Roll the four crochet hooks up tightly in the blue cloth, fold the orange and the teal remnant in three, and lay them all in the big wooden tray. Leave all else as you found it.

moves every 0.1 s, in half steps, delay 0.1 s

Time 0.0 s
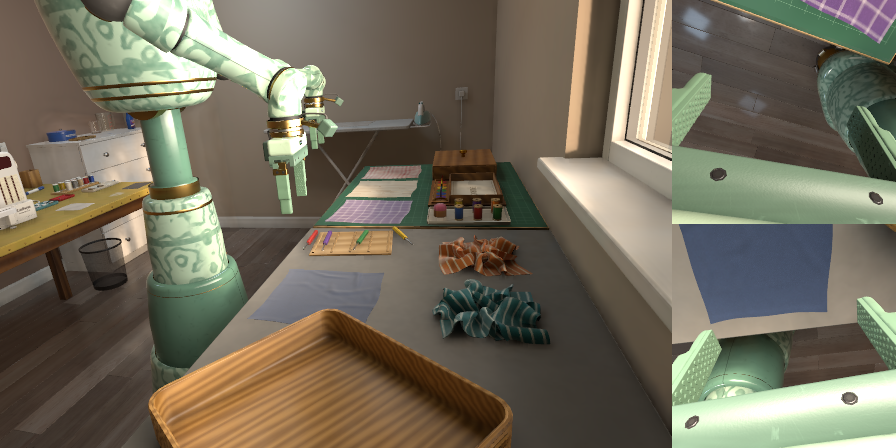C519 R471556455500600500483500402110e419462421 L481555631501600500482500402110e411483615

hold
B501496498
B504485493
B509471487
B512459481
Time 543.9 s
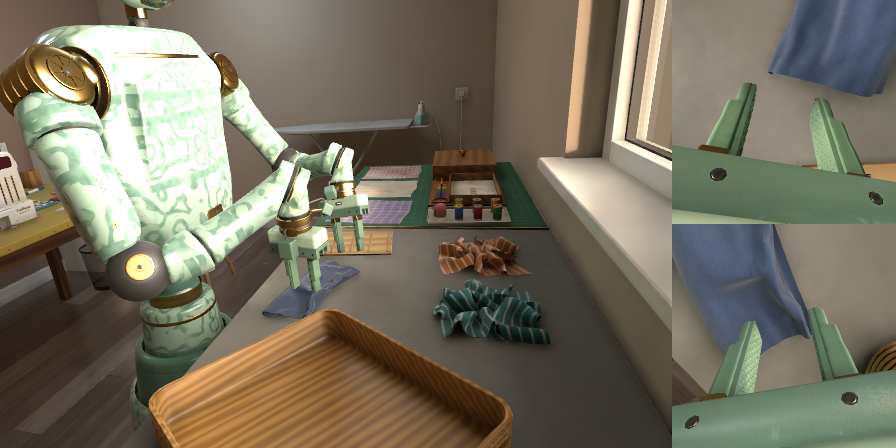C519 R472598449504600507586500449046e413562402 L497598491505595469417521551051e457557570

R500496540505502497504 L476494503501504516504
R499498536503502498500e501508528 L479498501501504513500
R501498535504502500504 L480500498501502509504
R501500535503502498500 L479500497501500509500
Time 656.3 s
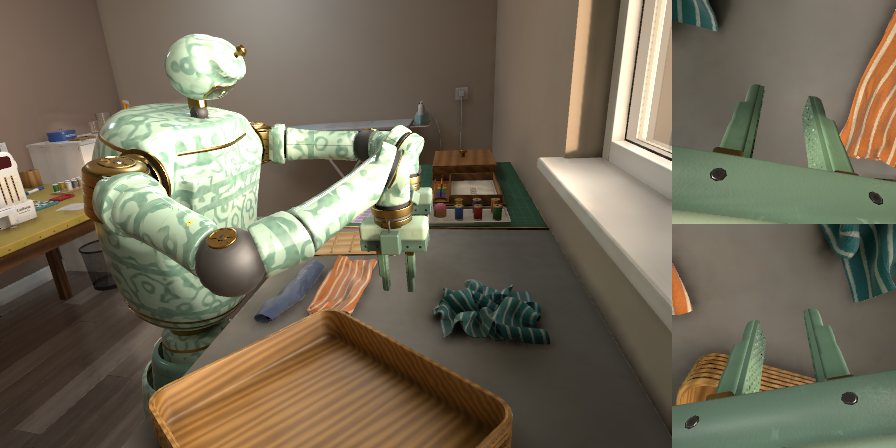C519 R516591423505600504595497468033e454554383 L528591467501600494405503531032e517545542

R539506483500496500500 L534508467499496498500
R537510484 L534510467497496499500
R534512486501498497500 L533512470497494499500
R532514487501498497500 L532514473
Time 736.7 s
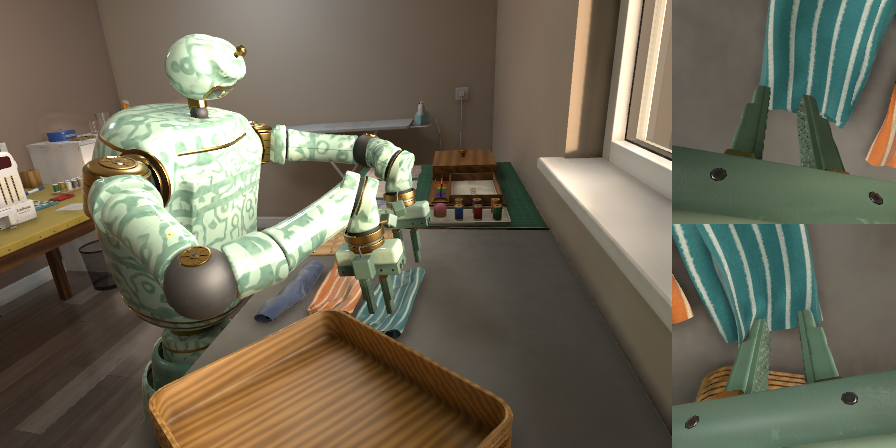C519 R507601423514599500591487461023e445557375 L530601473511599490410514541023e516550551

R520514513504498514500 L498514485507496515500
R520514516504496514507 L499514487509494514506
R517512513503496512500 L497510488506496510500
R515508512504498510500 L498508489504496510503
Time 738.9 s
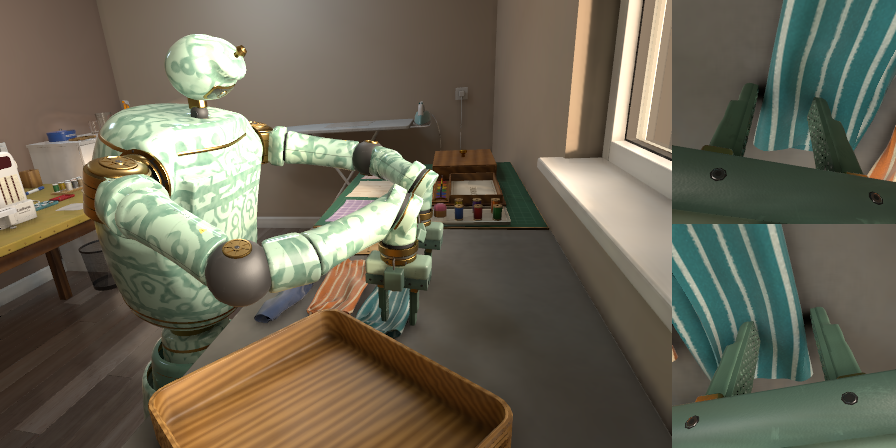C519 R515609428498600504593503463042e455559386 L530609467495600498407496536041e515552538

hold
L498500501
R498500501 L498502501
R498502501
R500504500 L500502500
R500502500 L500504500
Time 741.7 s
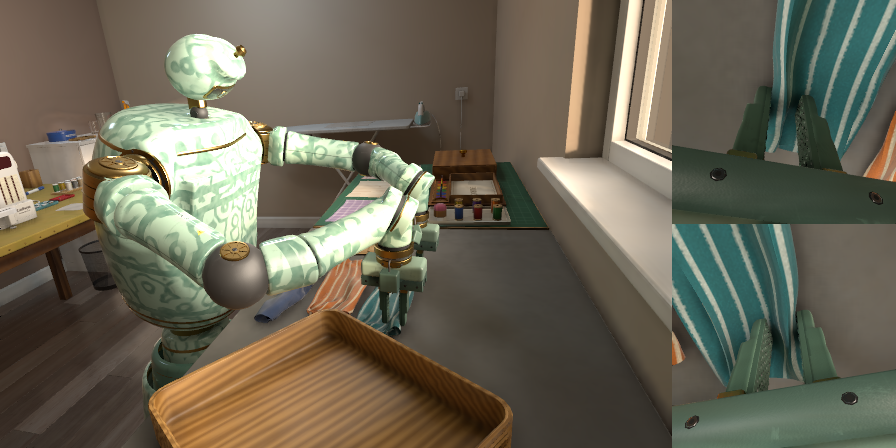C519 R513610429498600505593504464022e454560386 L528610468495600498407496536021e515553540

R494504502501500502496 L495504503501500502496
R494502502 L495502503
R494502502499502503496 L494504502501500502496
R494504502500502504500 L492504503
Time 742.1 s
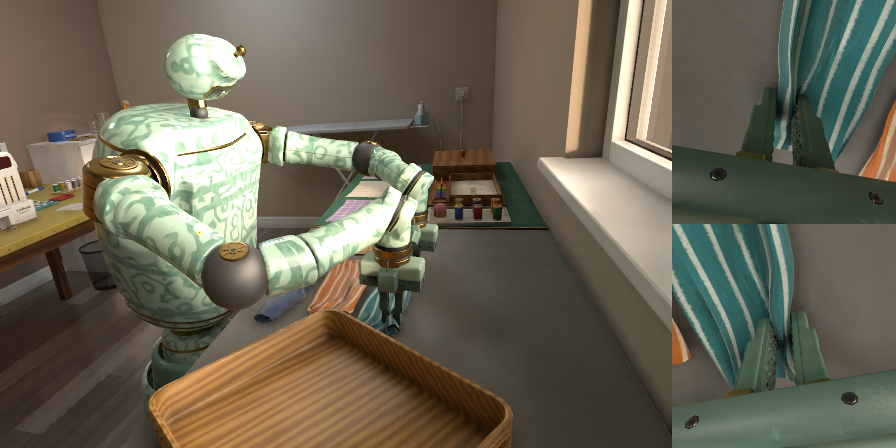C519 R512610429497600505593505464014e454560385 L527610469494600498407495536014e515553540

R494504502502500503497 L492502503502502503497
R494502502502500503500 L493502504
R493502500500500504500 L495504503502500503497
hold
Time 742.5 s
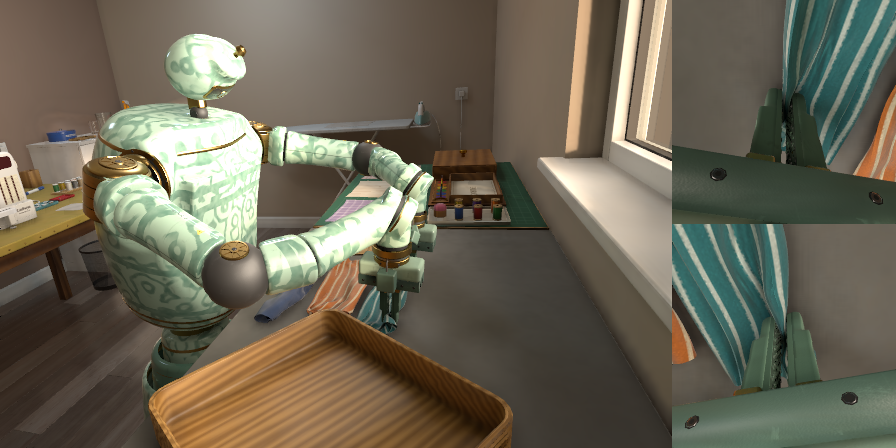C519 R511610430494600506593508464007e454560385 L526610469492600499407493536006e515553540

R497504499500500500497
R497504499500500500500 L498502501
hold
L498502501500500500506
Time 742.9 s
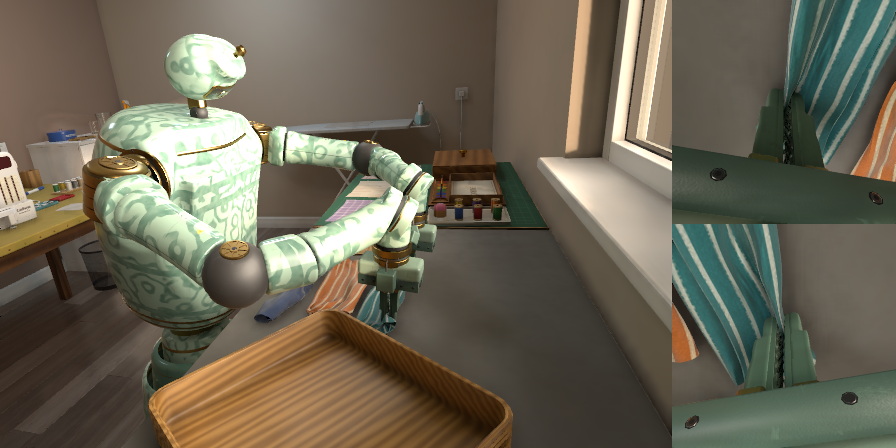C519 R510610430493600506593508464004e454560385 L526610469491600500407492536003e515553540

hold
R499504498500500500506
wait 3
R497496499 L498496501
R496488500 L497488502
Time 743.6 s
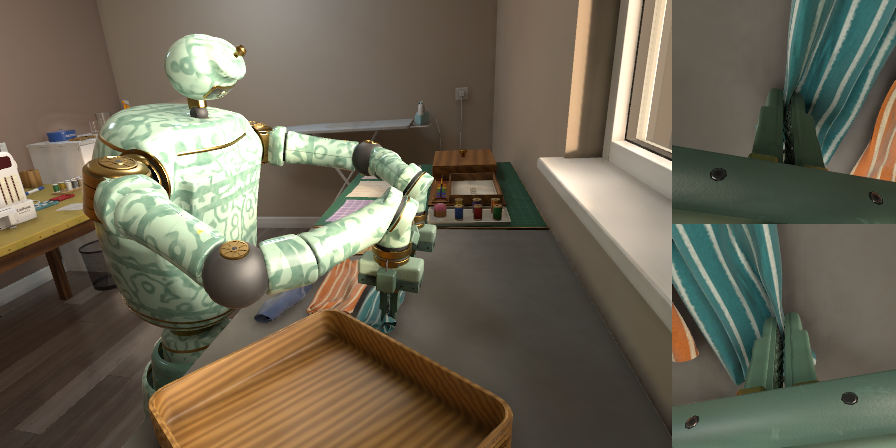C519 R511610430493600506593509464004e454560385 L526610469491600499407492536004e515553540

R496478500 L495478503501500502500
R494468502499502503500 L495468503
R492464503 L494466502
R492466503500500500500 L492466503
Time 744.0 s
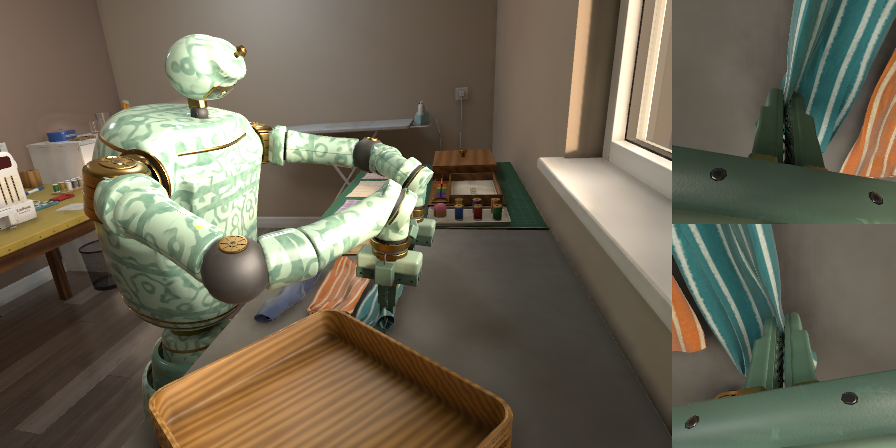C519 R510606430493600506593509463004e454556385 L525606469490600500407491536004e516550540

R492466503 L492466503
R492466503 L492464503
R492466503 L492466503
R492466503 L492466503
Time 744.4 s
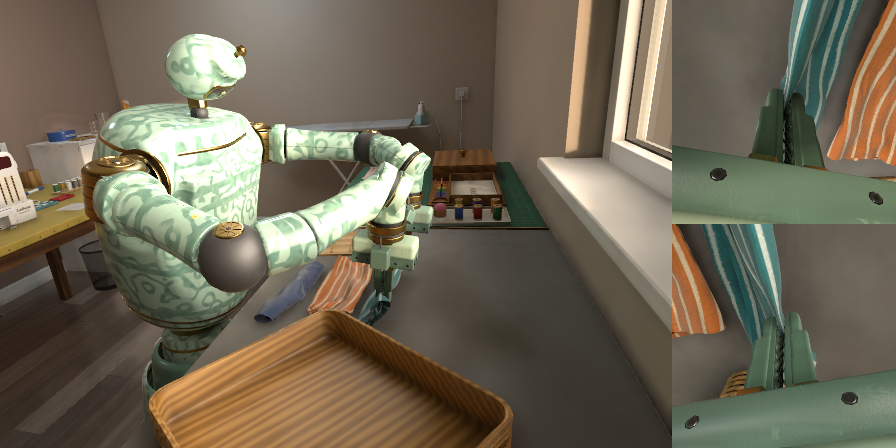C519 R508599430493600506593509463004e455551383 L524599470490600500407491536004e517545541

R494466502 L492466503
R494466502 L494466502
R494466502 L494466502
R497464502 L497466502
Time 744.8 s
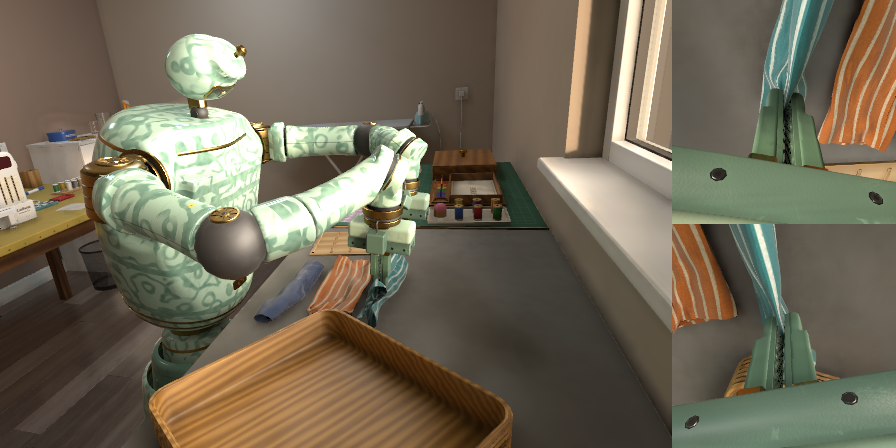C519 R507592431493600506593509463004e455546382 L522592470490600500407491536004e517540542

R497464502 L497466502
R497466502 L497464502
R496466500 L496466500
R496466500 L496466500
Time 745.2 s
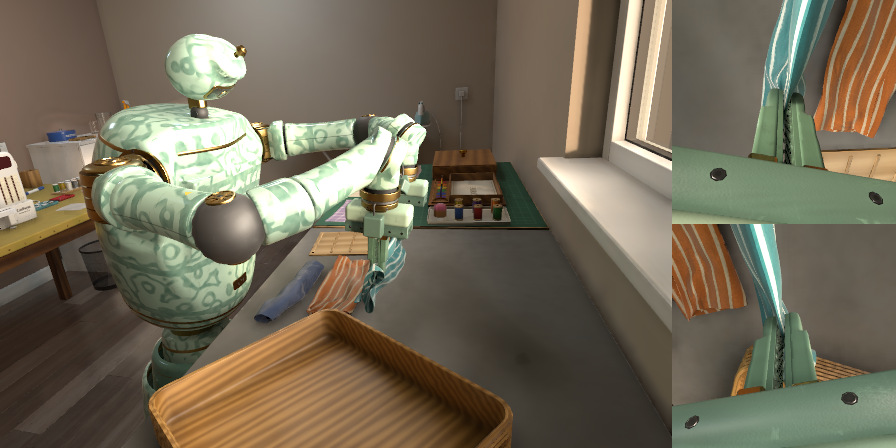C519 R506584431493600506593509463004e455541382 L522584471490600500407491536004e517535542

R497470502 L498470501
R498474501 L498474501
R498480501 L498480501
R498486501 L498486501
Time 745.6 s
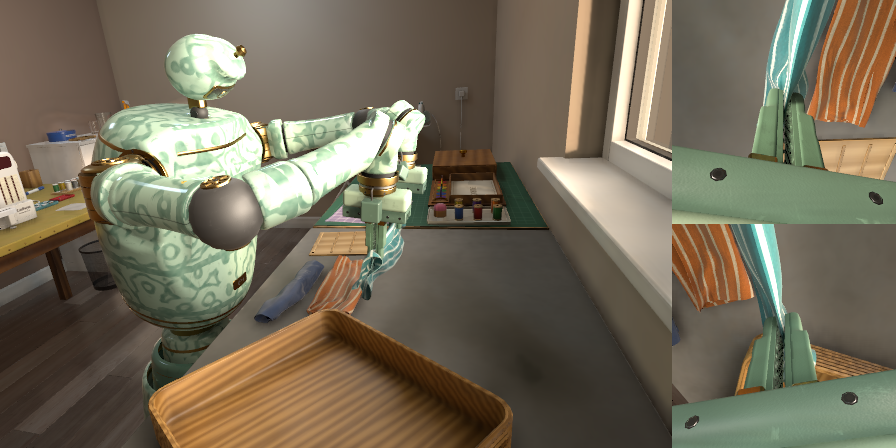C519 R506578431493600506593509463004e455536382 L521578471490600500407491536004e517531542

R498492501 L498492501
R500496500
hold
hold
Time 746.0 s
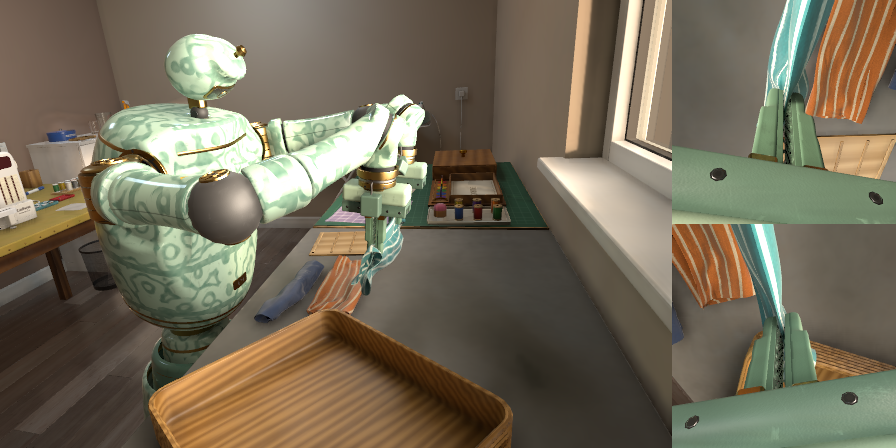C519 R506576431493600506593509463004e455534382 L521576471490600500407491536004e517529542

hold
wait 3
B500498499
B502492495
B504482490
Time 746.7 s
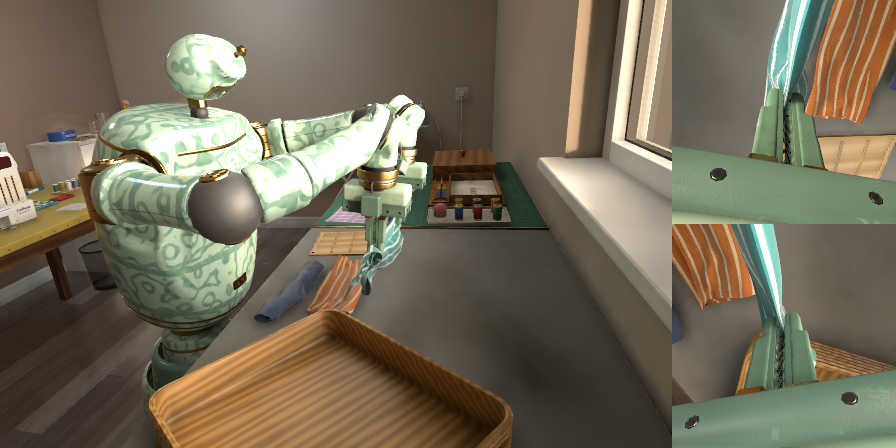C519 R506576431493600506593509463004e455534382 L521576471490600500407491536004e517529542

B506470483
B508460477
L497498495 B510451472
B511444469
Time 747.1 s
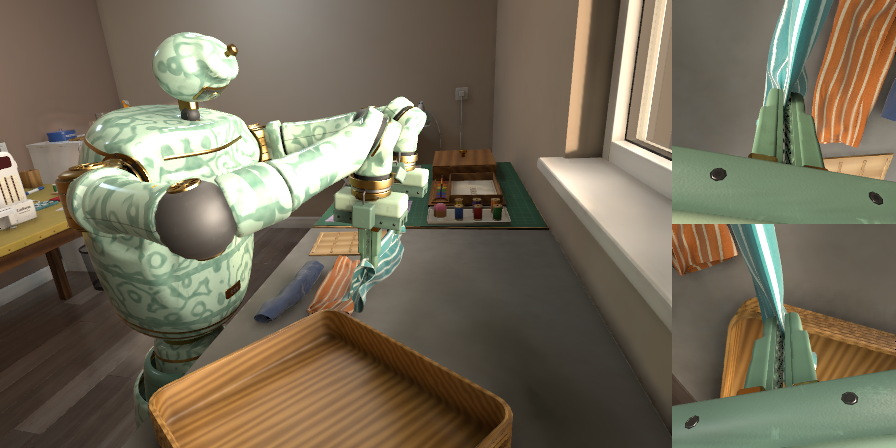C519 R501576414493600506591509459004e447534367 L518576453490600500409491540004e517529524

B511439466
B512436464
B512435463
B512436463
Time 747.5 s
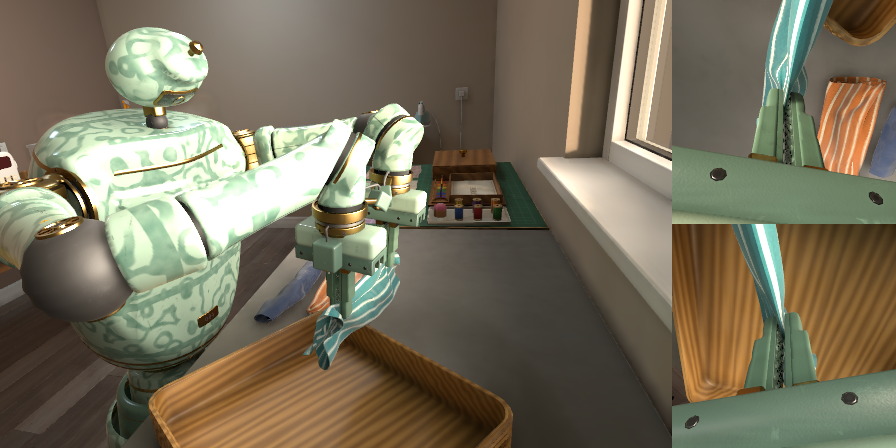C519 R486576377494600507586509450004e429534336 L507576414490600501413491549004e513529485

B512438464
B511442467
B510449471
B508457476
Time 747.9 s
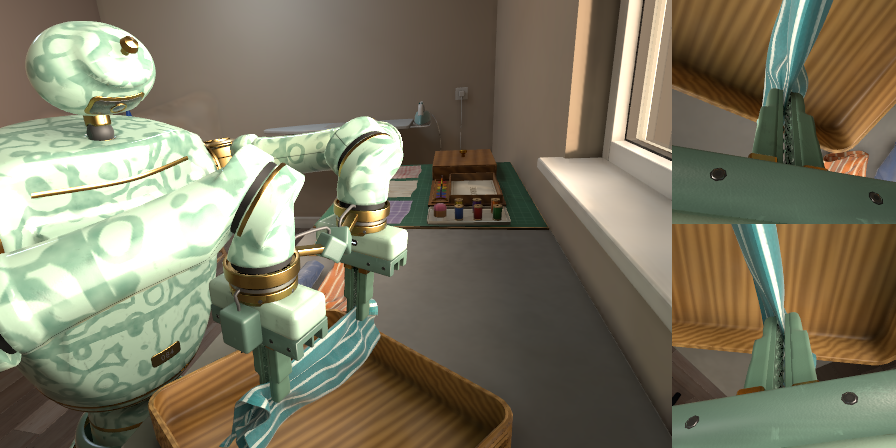C519 R467576341495600508580509441004e406534306 L492576375491600503419491558004e506529445

B507467481
B505477487
B503488493
hold
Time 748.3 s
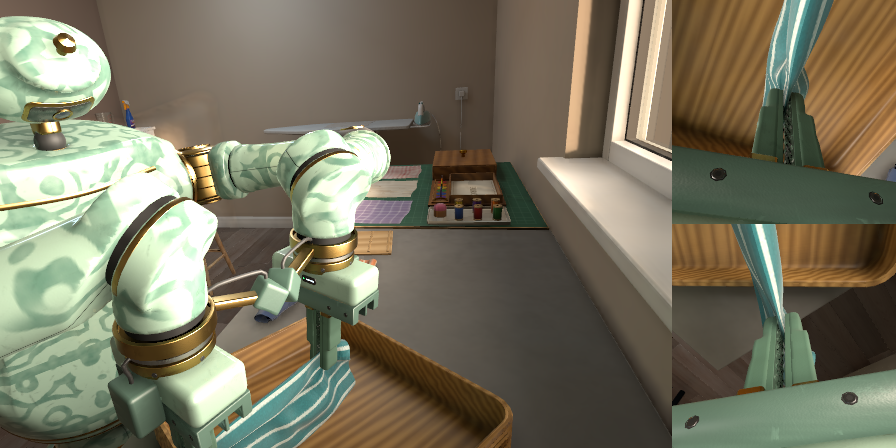C519 R455576321495600508577509437004e392534290 L482576354491600503423491563004e500529423

hold
hold
hold
hold
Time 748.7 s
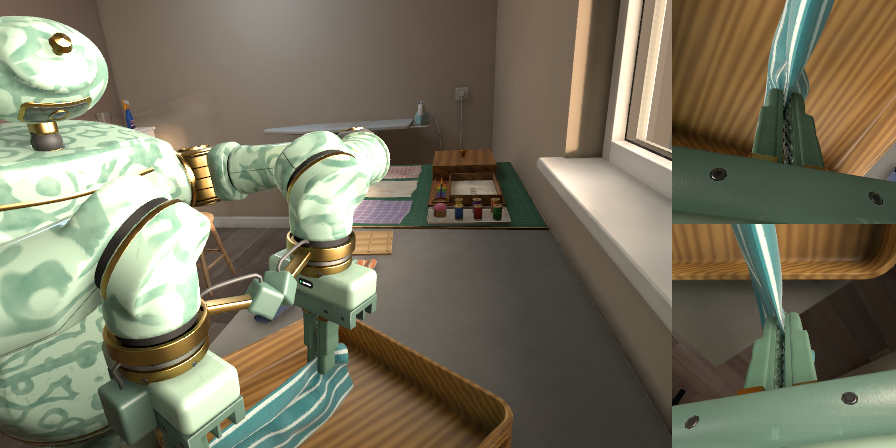C519 R455576321495600508577509436004e391534290 L482576353491600503423491563004e499529422

hold
hold
hold
R504498510500502500500 L506498506500502500500
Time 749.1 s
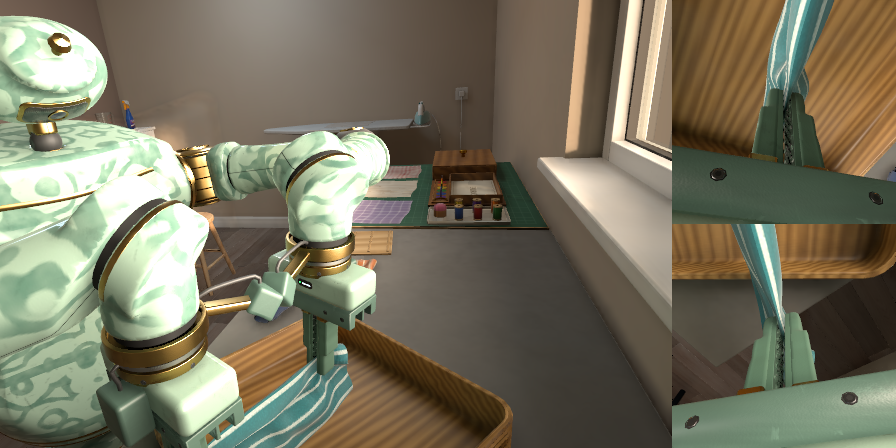C519 R455576321495600508576509436004e391534290 L481576353491600503423491563004e499529422

R509498518500504500500 L515500512500504500500
R514500529500506500500 L524500520500506500500
R517500534500508500500 L531500523500508500500
R518500536500508500500 L531500523500510500500
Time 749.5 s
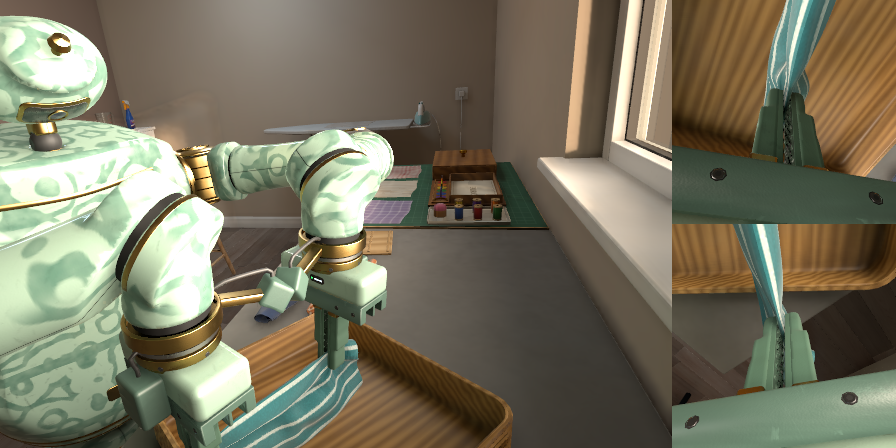C519 R457576325495600508574509434004e393534291 L485576356491600503425491565004e500530425

R519502533499508498500 L530502521500510500500
R518504532501508497500 L529504520499508498500
R516504530502508499500 L528504518499508498500
R515504528500510500500 L523504518500508500500
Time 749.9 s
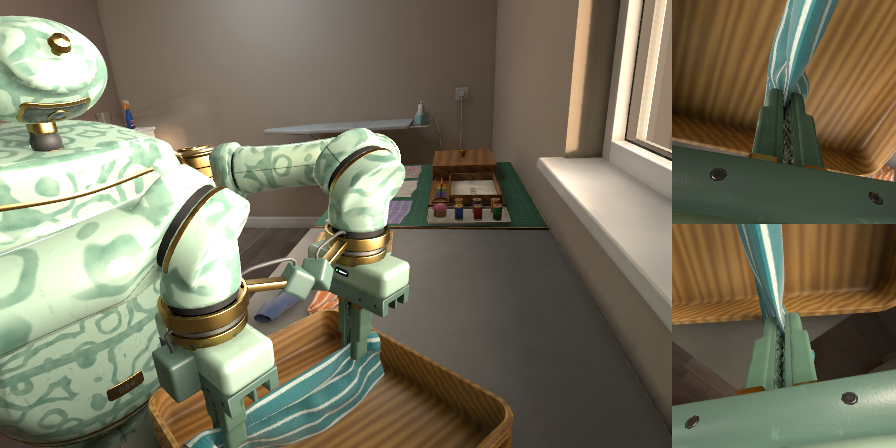C519 R461577332496600509570509429004e398533295 L492577360491600503429491570004e502531429

R516504525500510500500 L522506517500508500500
R514504522500508500500 L521506515500510500500
R513506518500508500500 L520506513502510499500
R512508516499508498500 L517506513502508499500
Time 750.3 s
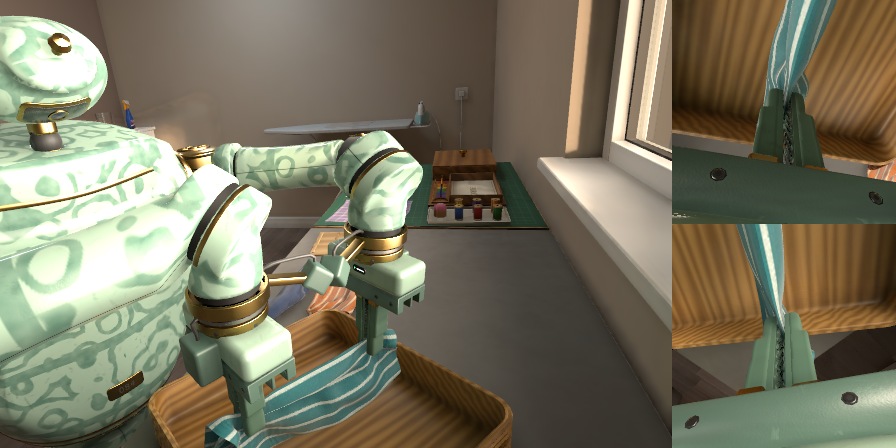C519 R464578337496600509565509425004e402533298 L497578364491600504435491575004e503533433

R511510514499508498500 L515508512500508500500
R510512512502506499500 L514512510
R511516510 L513518509499504498500
R510524508 L510524508
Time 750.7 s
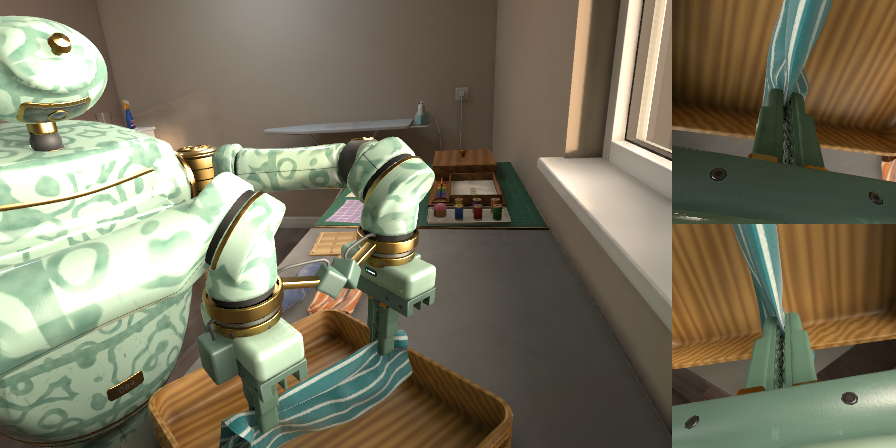C519 R467581340497600509562509422004e405534300 L501581366492600505438491578004e504535435

R509530506 L509530506500500500500
R509530504 L508532505
R508530502 L507530500
R507528496501500502500 L507528496501500502500
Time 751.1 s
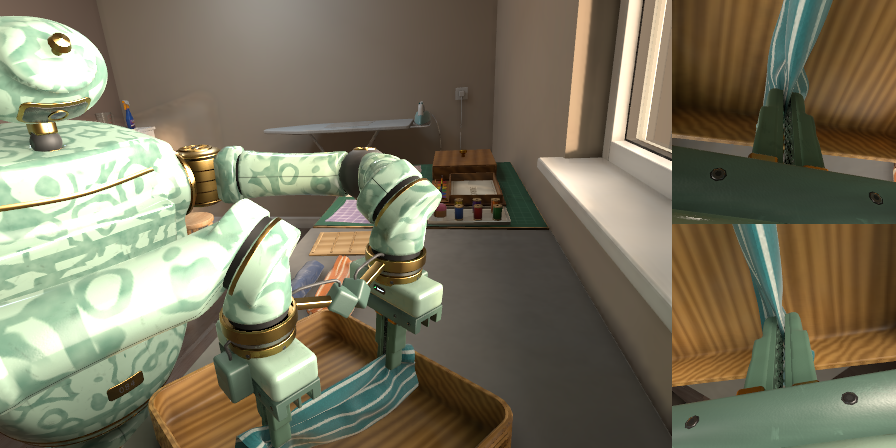C519 R470587341497599510562509422004e407538302 L503588367492600505438491578004e504540436

R506528491 L505528492504500502500
R505526490504500502500 L505526490504500502500
R507524489504502502500 L507524489504500502500
R510522486504502502500 L510520486504500502500
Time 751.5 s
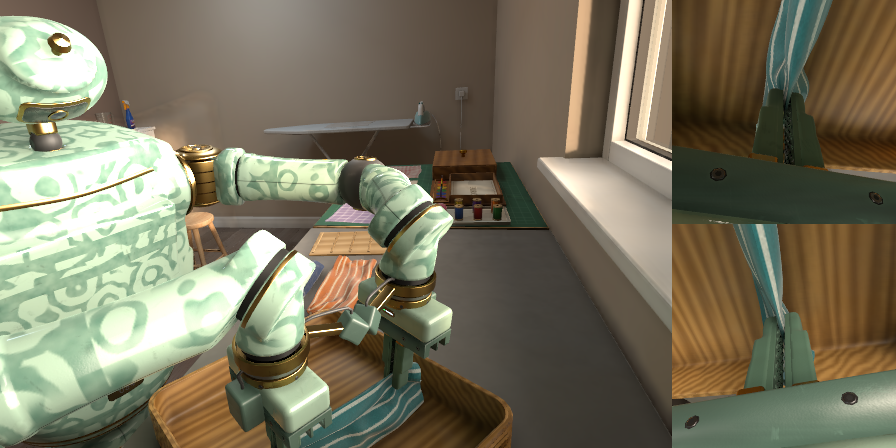C519 R471594339495599512562512422004e407543303 L504594365490599507438488578004e503543433

R511518484505500504500 L514518484504500502500
R513516483505500504500 L514516481505502504500
R514516481505500504500 L513516480505502504500
R513516480505500504500 L514516481505500504500
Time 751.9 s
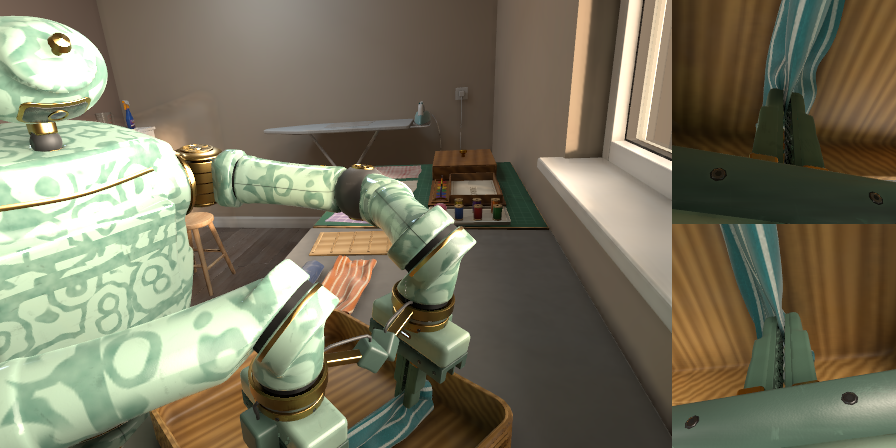C519 R474598335492599515561517422004e409546304 L507598361487598511439483578004e501546427

R514516481505500504500 L513516483505500504500
R514518481505500504500 L513516483504500502500
R513518483504500502500 L512518485504500502500
R509516487503500501500 L510516486504500502500
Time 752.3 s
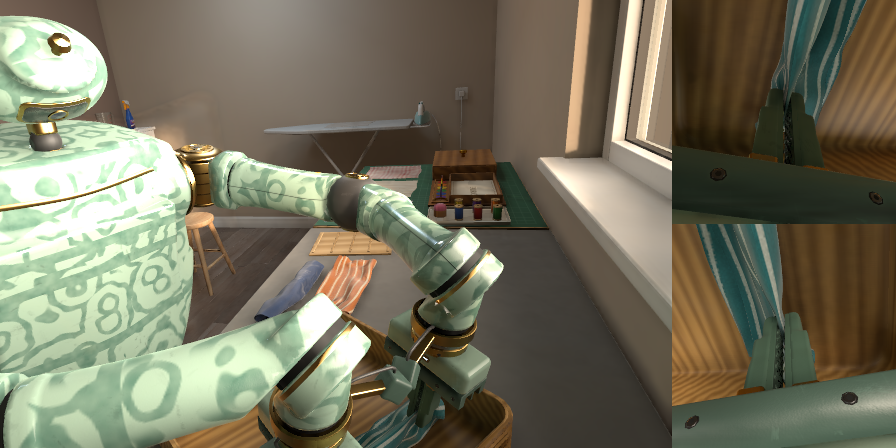C519 R477602331489597520560522423004e411548308 L510602357484598515440479577004e498547419

R506516491501500502500 L507514489
R505512492501500502500 L505512492
R504508495 L505510497500500500500
L502504499
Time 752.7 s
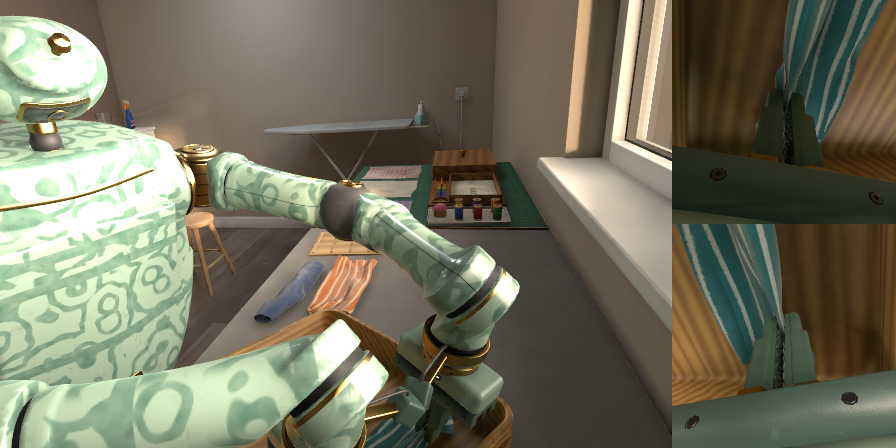C519 R479605329488597521560524424004e413550310 L512605355483597516440477577004e495549413

R500500500
hold
hold
L500498500501500502500
R499502498 L500500500
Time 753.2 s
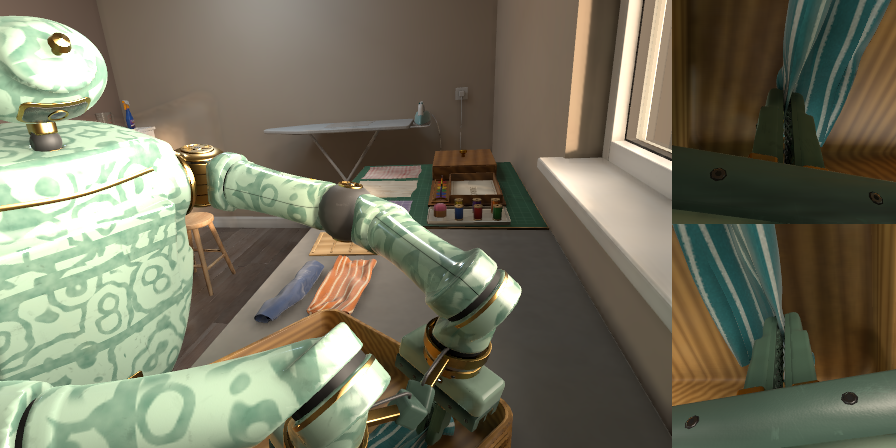C519 R479605329488597521560524424004e413551311 L512606355483597516440477577004e494549413

R501504497 L499504498
R499504498 L499506498502500499500
R499504498501500502500 L500504500
R499506498 L500504500
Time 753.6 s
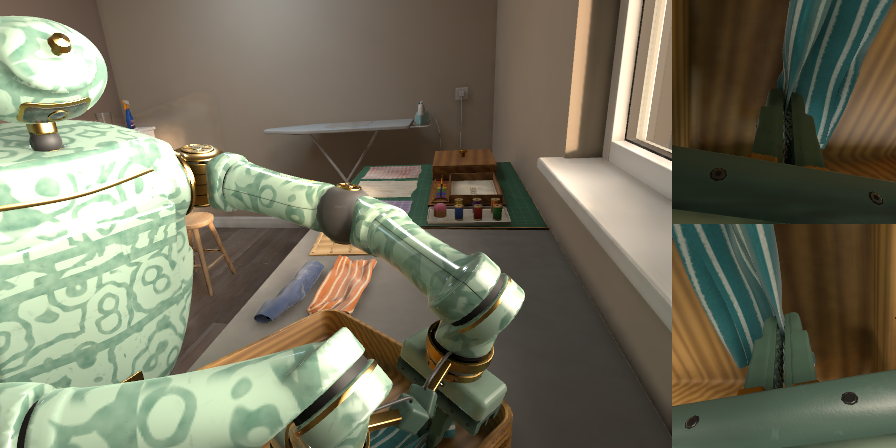C519 R479606328488597521560524424004e413551311 L513606354482597517440476576004e493549411

R500506500 L500506500
R500506500499502498500 L500506500
R500506500 L500506500
R499506498 L500506500
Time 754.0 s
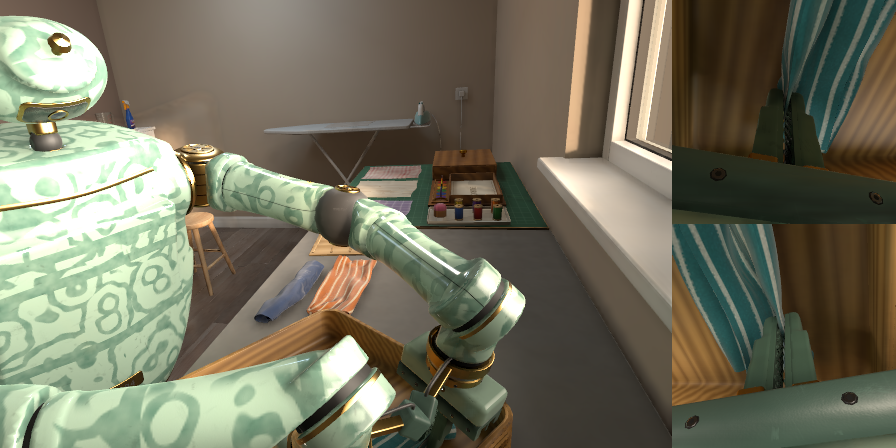C519 R480608328488597521560524424004e414552312 L513608354482597517440475576004e493550410

R500506500497500499500 L500506500499500498500
R498496501500500500500 L498498501
R498494501500500500500 L499496503500500500500
hold
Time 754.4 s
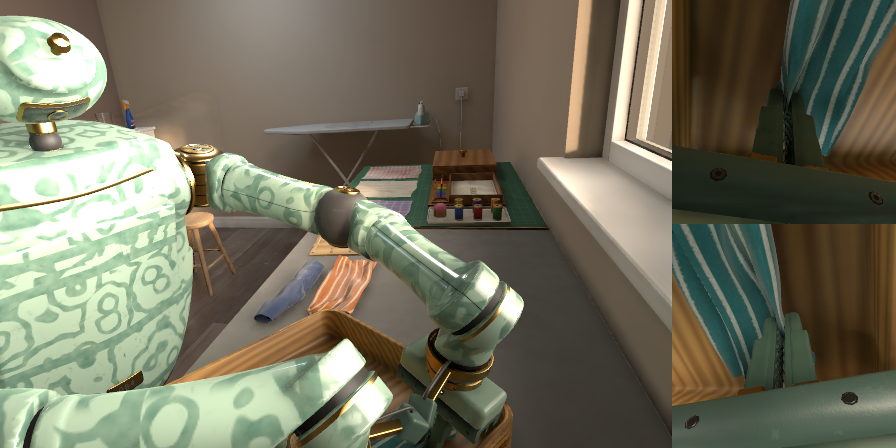C519 R479608328488597521560524423004e413552312 L513608354483597517440476576004e493550411

hold
hold
hold
R501498497496500498510 L502498499495500496510
R501496497491498494511 L502498496490500492511
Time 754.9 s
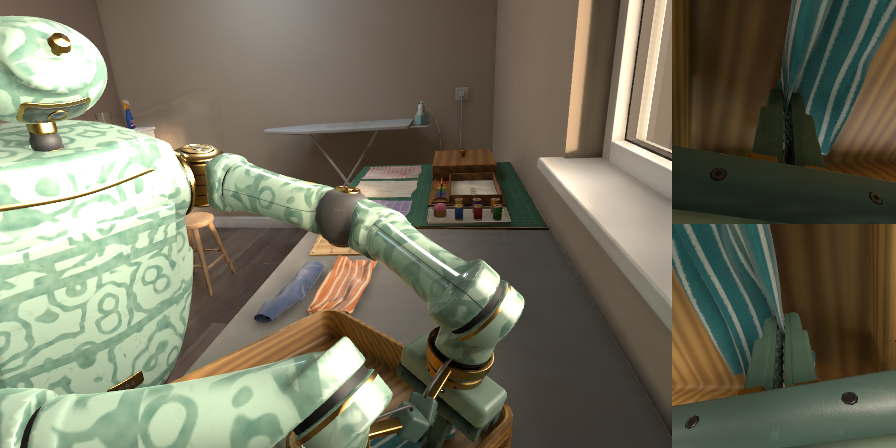C519 R480608328489597520560523423004e413552311 L513608354483597517440476576005e493550411

R502496496490498492500 L502498496487500491500
R504496495490500492507 L502496496489500493507
R504498495490500492500 L503498493491500494500
R504498495491500494507 L505498492491500494507
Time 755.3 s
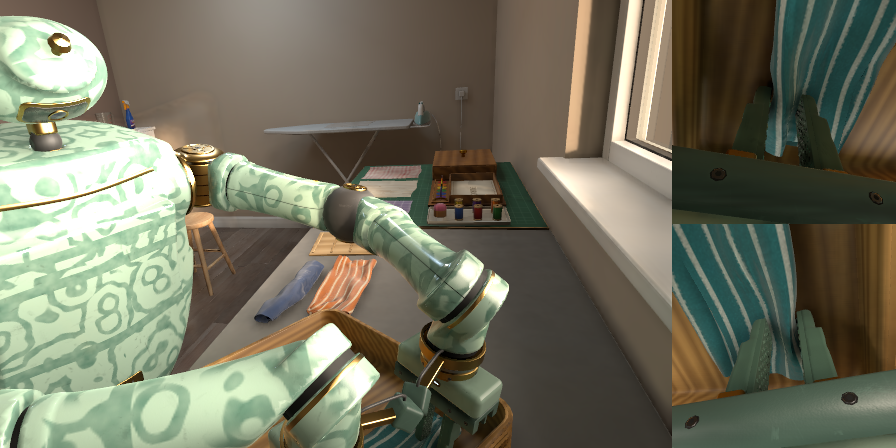C519 R480608327494599513561514422022e412552309 L514608353489599509439486578022e496551416

R504498495492500495500 L504498495491500494500
R504498495494500494507 L504498495492500495507
R504498495494500494500 L504498495495500496500
R503498493495500496500 L504498495495500496500
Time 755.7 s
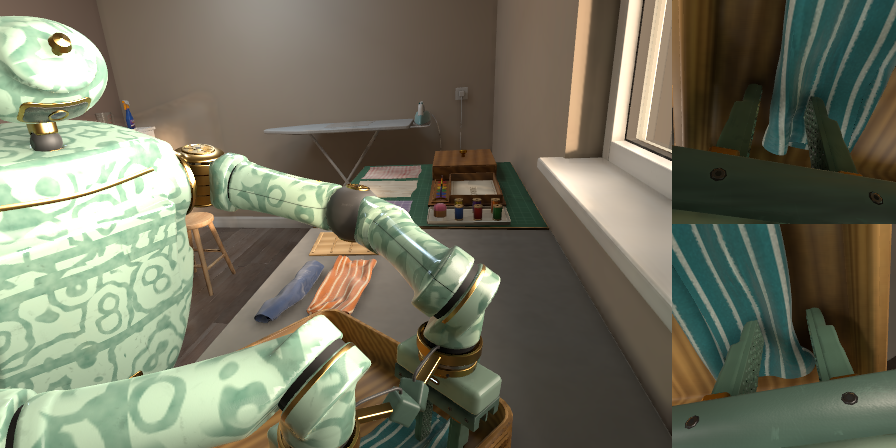C519 R481608326498600508562507422036e411551308 L515608352493600503438493578036e497552419

R502498496 L502498496
hold
hold
hold
R498492501 L498492501
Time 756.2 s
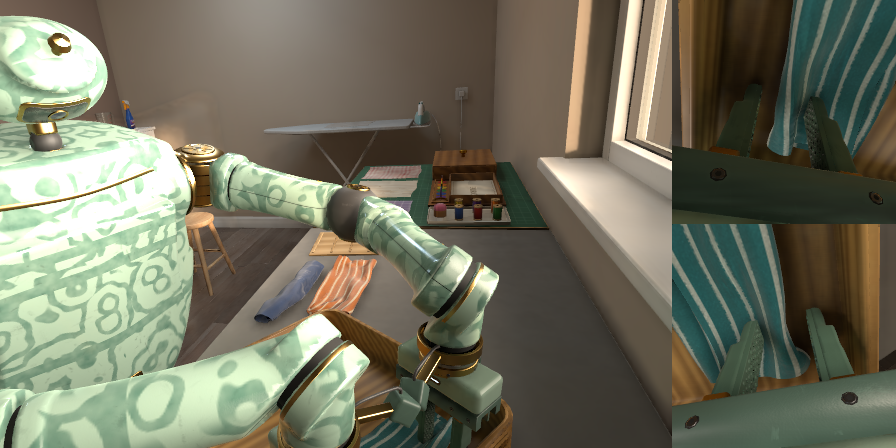C519 R482608325499600506562505422036e411551308 L515608351494600501438495579036e497552419

R498484501499500498500 L498484501
R500474500498500497500 L498474501499500498500
R498468501498502497500 L498468501498500497500
R497466502496502498500 L499466503498500497500
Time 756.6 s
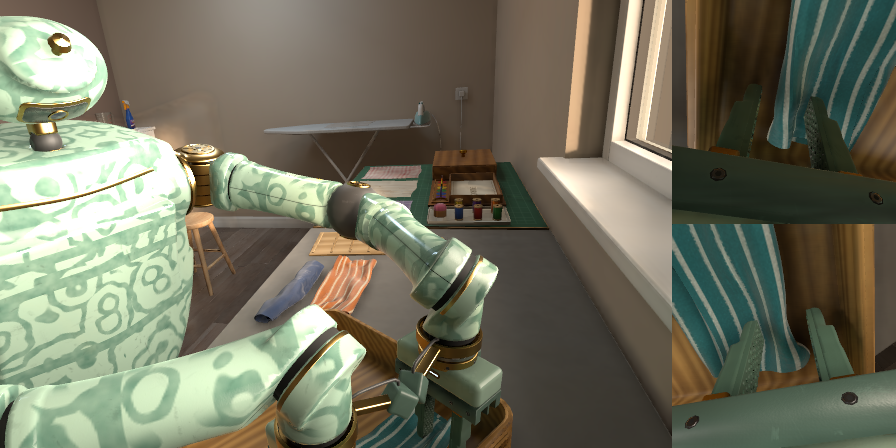C519 R482605325500600505562504422036e410550307 L515605351495600501438496579036e498550420

R498468504496500498500 L498466504498500497500
R496470505 L495470503
R496476505499500498500 L494476506497500499500
R496482505 L496482505
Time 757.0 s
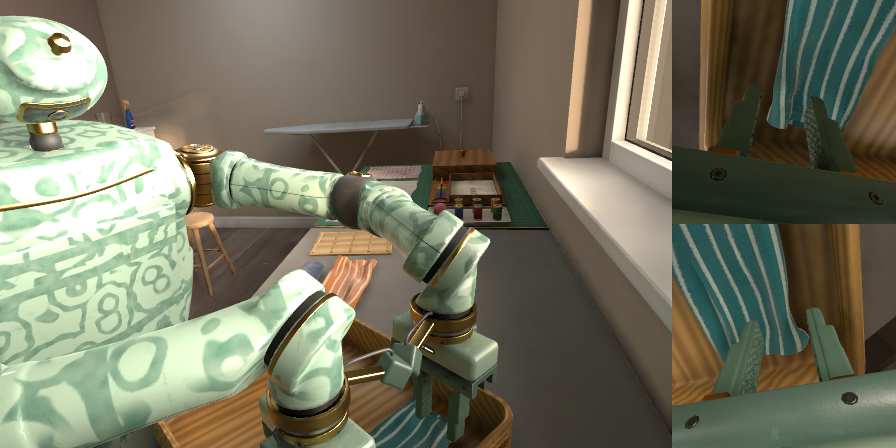C519 R482598325502600503562501421036e410546306 L515598351497600499438499579036e499547422

R498486504499500498500 L498486504499500498500
R497492502 L498492501
L498496501
hold
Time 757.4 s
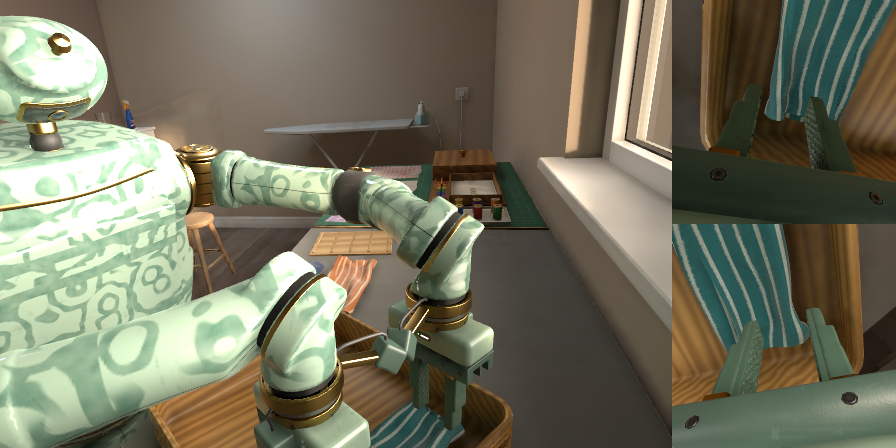C519 R481595326503600502562500421036e409544305 L514595352498600498438500579036e500546423

hold
R507484515 L504486514
R513470532498500501503 L512470530498500501503
R519458552498500501500 L519460549
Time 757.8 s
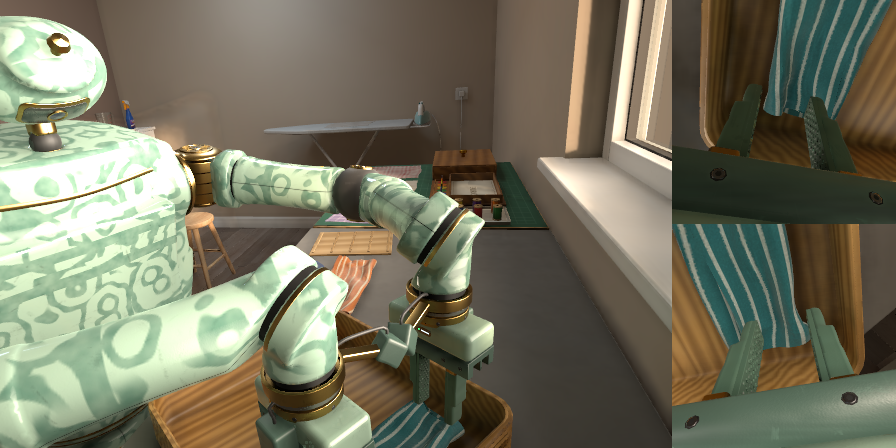C519 R482593328503600502562500421038e410544305 L515593354498600498438500579036e500545424

R520458565 L520460565
R517474568501494502500 L514474571501494502500
R512490571501490502500 L509490575501490502500
R507498571500488500500 L506500577501488502500
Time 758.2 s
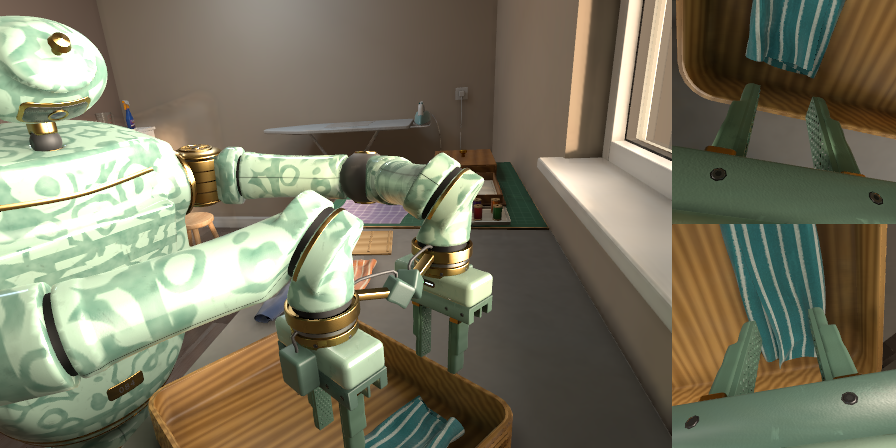C519 R486587341502600502564501423039e416538313 L519587368497600497436500577039e504542437

R505498572500488500500 L500500578501486502500
R504498573503486501500 L492498581503486501500
R499500574503486501500 L487498581503486501500
R497500573501488502500 L484500583502486503500
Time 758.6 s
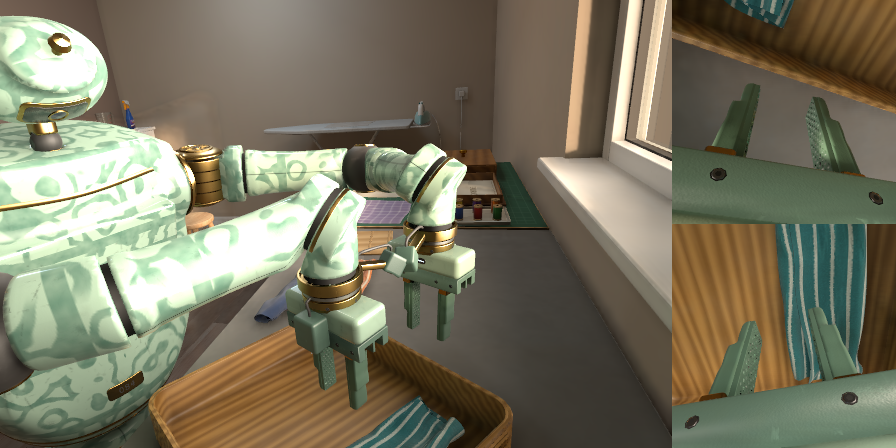C519 R487587357501600503571502430039e421538322 L519587385497600498429500570039e505541454

R492498574500488500503 L479500587502486503503
R490498575502488499500 L471500589501488502500
R486500575503486501500 L467498590501488502500
R481500576501486502500 L461498591502486503500
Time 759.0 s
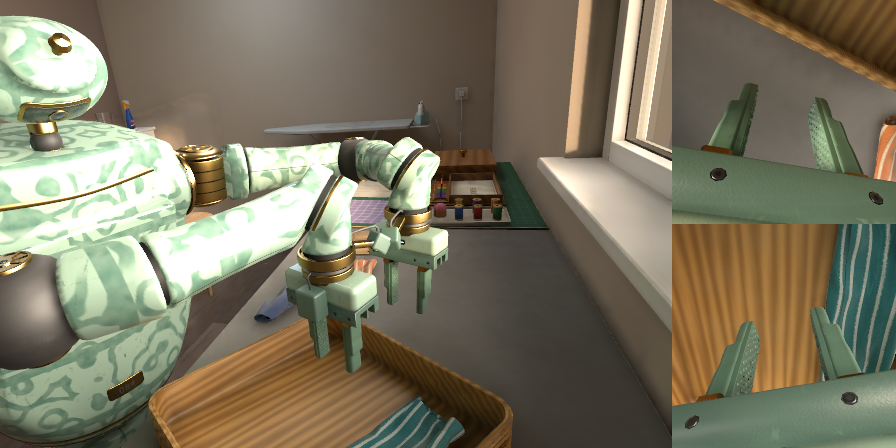C519 R486587373500600504577502436042e425538329 L514587403496600498422499563042e503540472

R478498573501488502500 L456500592502486503500
R478498566501490502500 L456500584503488501500
R479498556500490500500 L459500573503490501500
R482500542500492500500 L467500556501492502500
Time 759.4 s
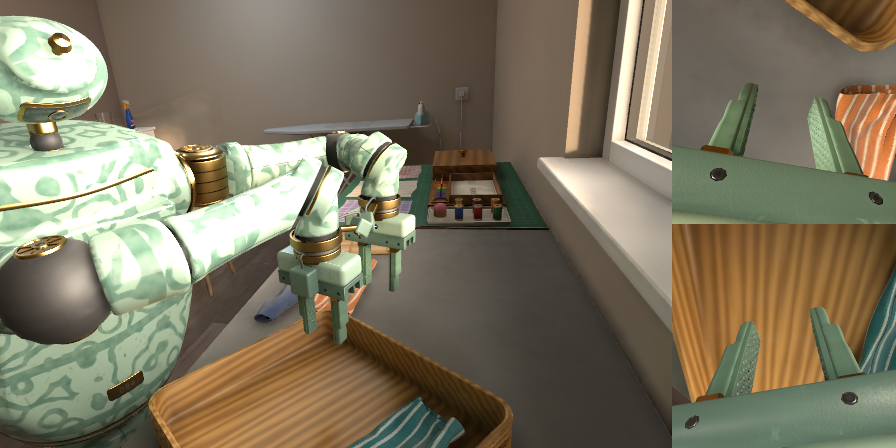C519 R481587388499600504582503443042e427538337 L505587422496600498417498555042e495539491

R486500530 L475500539501496502500
R492500517503498501500 L487500520501498502500
hold
R499498498500500500500
